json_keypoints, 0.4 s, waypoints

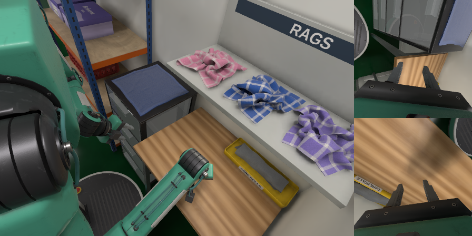R 464 -244 884, 34 6 -94, -79 56 -25, 50. L 277 66 898, 63 12 -77, 75 15 64, 51. Base. Camera 188 -430 1575, 38 54 -76, 87 -48 9
{"right": {"points": [423.3, -251.9, 996.7, 491.9, -264.1, 892.8, 436.3, -224.4, 875.4]}, "left": {"points": [201.7, 51.4, 990.6, 303.7, 71.2, 920.9, 250.2, 60.5, 875.7]}, "base": [0.0, 0.0, 0.000]}

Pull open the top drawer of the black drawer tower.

{"right": {"points": [423.0, -251.7, 996.8, 491.6, -263.9, 892.9, 436.0, -224.2, 875.5]}, "left": {"points": [200.6, 121.2, 926.4, 310.7, 173.6, 898.3, 281.9, 153.2, 836.8]}, "base": [0.0, -0.1, 0.000]}
